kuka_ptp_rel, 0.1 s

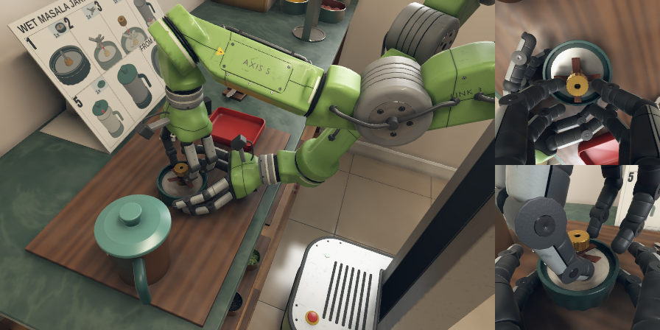R joints -61 10 35 13 62 46 20, 506 256 41, 90 35 -25, 37 -93 0, 126, tips 19 -73 146, 18 69 147, -18 54 146, -18 -53 146. L joints 6 -9 56 55 46 -128 -170, 506 243 77, 0 0 -100, 87 -50 0, 32, tips 19 24 146, 18 -24 147, -18 -23 146, -18 24 146. Torso joints 827. Base. Camera 262 664 568, 20 -67 -71, -93 -35 7

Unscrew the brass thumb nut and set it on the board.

L: PTP_REL {A1 0.01, A2 -0.02, A3 -0.09, A4 0.03, A5 -0.08, A6 0.13, A7 -0.09}
L: GRIP(22.6)
